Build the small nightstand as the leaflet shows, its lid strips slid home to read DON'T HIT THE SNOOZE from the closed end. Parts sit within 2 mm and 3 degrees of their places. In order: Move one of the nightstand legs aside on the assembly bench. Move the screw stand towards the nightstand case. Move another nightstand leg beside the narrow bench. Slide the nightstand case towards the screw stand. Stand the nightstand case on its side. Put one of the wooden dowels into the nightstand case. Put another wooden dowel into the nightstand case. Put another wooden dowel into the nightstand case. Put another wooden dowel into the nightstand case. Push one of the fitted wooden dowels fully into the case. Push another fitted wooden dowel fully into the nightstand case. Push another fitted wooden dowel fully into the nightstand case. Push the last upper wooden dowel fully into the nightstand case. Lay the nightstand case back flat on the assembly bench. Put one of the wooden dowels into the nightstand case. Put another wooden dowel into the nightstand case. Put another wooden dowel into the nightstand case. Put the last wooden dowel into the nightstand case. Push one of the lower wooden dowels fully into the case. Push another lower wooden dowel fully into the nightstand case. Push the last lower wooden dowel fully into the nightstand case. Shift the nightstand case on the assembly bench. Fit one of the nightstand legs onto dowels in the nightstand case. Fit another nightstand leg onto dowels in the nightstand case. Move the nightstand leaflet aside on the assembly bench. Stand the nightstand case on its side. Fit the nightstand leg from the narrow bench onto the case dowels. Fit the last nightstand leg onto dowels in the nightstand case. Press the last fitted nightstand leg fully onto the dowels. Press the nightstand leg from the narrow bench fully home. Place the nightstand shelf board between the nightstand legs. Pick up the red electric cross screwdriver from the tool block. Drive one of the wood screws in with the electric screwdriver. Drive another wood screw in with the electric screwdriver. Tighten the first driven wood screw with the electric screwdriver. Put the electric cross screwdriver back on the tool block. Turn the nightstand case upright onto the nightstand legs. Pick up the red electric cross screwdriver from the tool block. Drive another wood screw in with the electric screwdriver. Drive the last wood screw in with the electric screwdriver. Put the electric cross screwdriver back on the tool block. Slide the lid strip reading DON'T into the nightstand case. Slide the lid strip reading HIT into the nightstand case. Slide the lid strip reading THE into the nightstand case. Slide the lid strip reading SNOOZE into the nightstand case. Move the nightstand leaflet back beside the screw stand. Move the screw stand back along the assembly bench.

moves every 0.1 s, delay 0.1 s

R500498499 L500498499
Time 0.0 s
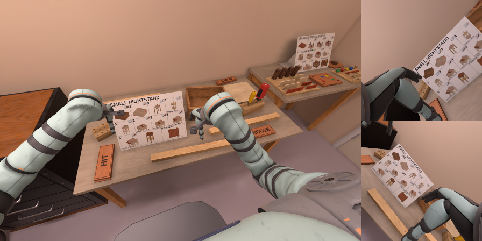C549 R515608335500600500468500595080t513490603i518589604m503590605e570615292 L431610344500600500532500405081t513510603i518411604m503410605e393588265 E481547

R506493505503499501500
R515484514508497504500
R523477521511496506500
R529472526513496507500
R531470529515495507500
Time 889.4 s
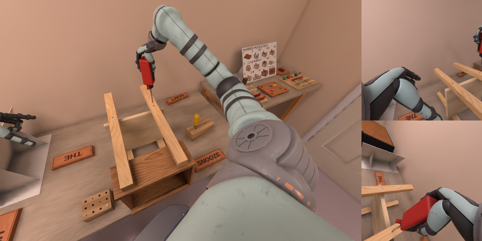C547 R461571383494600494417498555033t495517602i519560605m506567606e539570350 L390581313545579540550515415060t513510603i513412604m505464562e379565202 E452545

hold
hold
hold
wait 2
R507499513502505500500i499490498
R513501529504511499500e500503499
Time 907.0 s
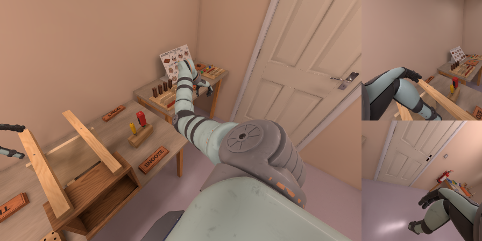C546 R531617418503599511600496508041t512512605i518566605m504567605e504592338 L386582310544579542553515416081t513510603i518411604m503410605e379565199 E450545

hold
hold
E503501
E519504
E548509
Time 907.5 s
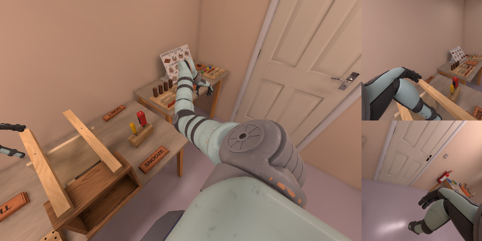C546 R535617417504599510600496506041t512512605i518566605m504567605e507591338 L387582313545579541551515415081t513510603i518411604m503410605e379565202 E452545

E582516
E612521
E631525
E636526
E627524
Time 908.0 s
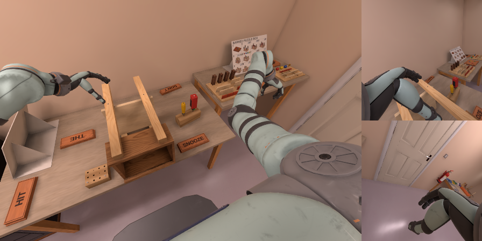C551 R620615378508599508590496458041t512512605i518566605m504567605e557590322 L441580357559579515505515401081t513510603i518411604m503410605e380563264 E480551

E604519
E569513
hold
hold
hold
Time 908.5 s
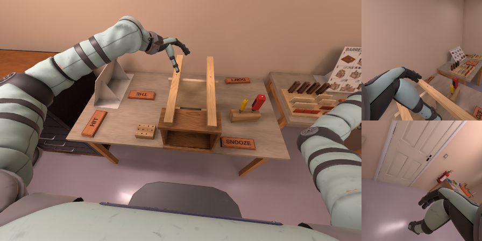C556 R672613312511599503563496423041t512512605i518566605m504567605e591588288 L501578370559579488461515409081t513510603i518411604m503410605e406562312 E506555

hold
hold
hold
R498499498500500499500 Li500502501m500501500
R490503496497498496500 L496494498503501501500t500495501i500510501m500507500
R481508494494495492500 L493490499505502503500t500489501i500515501m500512500
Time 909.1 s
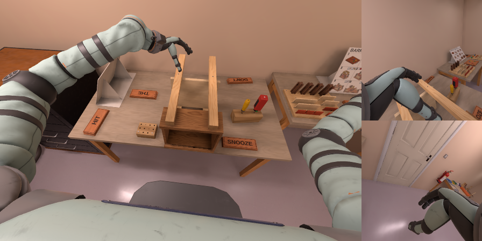C556 R672614310512599503563495422041t512512605i518566605m504567605e591588287 L502578370559580487460515410081t513510603i518412605m503411605e407562313 E506556

R474512493492493489500 L491487499507502504500t500487501i500512500m500512500
R471513492491492487500 L490486498509502505500t500488500i500511500m500512500
R471514492491492486500 L490487497509503506500t500489500i500505500m500512500
R473514492491492486500 L490488496509503506500t500495500i500505500m500505500
R474514492491491487500 L491490495509503506500t500495500i500504500m500505500
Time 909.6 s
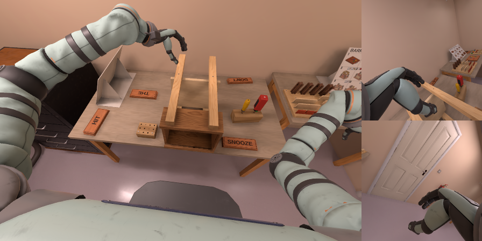C556 R659621306535593491569468435041t512512605i518566605m504567605e577607277 L498572370551586497454524414050t513492605i517430605m503430605e404558312 E506556

R475514492491491487500 L491493494509503506500t500501500i501500500m500501500
R475513492491491487500 L492494493509503505500t500492500i500505500m500503500
R476513493492491487500e487518465 L492496492509503505500t500499500i500501500m500501500
R476513493492490487500 L492498492509503506500t500494500i500505500m500503500
R477513493491490488500 L492500491509503506500t500501500i500499500m500501500
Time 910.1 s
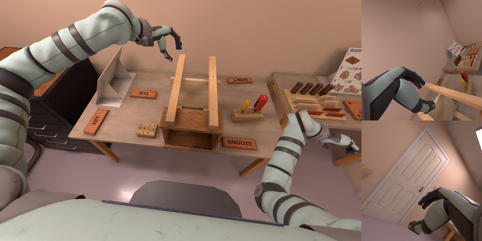C556 R646628303559579485567441454041t512512605i518566605m504567605e565620259 L493569368542590510447534422041t513488605i518434605m503433605e399555310 E506556

R478513493492490488500 L493502490509503506500m500499500
R478512493492490487500 L493504489509503506500t500501500m500499500
R479511494492490488500e503506468 L493505488509503506500
R480511494492490488500e512504468 L494507487509503506500
R480512494492489488500e516502470 L494509487509503506500
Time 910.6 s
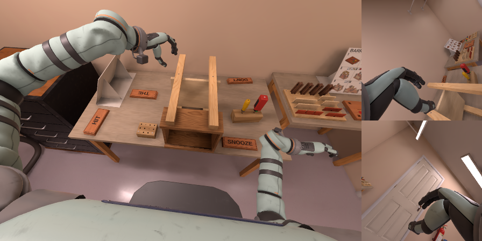C556 R634634300579560487557421478041t512512605i518566605m504567605e562625241 L488572363533591524438540432042t513488605i518434605m504433605e395556307 E506556

R481512494492489488500e516500474 L495510486509503506500
R481511494492490488500e512500478 L495512485509503505500
R481511494491490488500e507500482 L494514486509503505500
R482510495492489488500 L494516485509503506500
R482509496492489488500 L495517484509503506500
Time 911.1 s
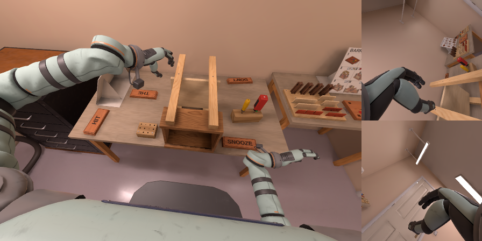C556 R623641298593537498537407504041t512512605i518566605m504567605e569625225 L484580356524588540430544444042t513488605i518434605m504433605e389562301 E506556

R482510496492489489500 L495518484509503506500
R482510496491488489500 L495519484509503506500
R483509497491488489500 L496521483509503506500
R483509497492489489500 L496522483509503506500
R483509497492489489500 L496523483509503506500
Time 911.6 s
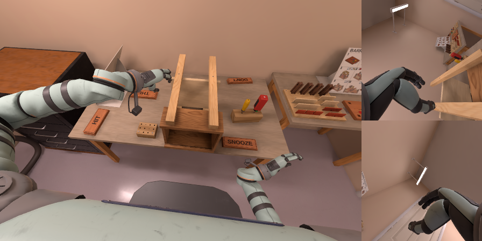C556 R614646297597519513515404524041t512512605i518566605m504567605e571624220 L482591349518583553423545455042t513488605i518434605m504433605e386569295 E506556

R482509498491488489500 L496524483509503506500
R482509499491488489500 L496526483509503506500
R483508499491489489500 L497527483509503506500
R483507500491489489500 L497528483509503506500
R483508500491488489500 L497528484509503506500
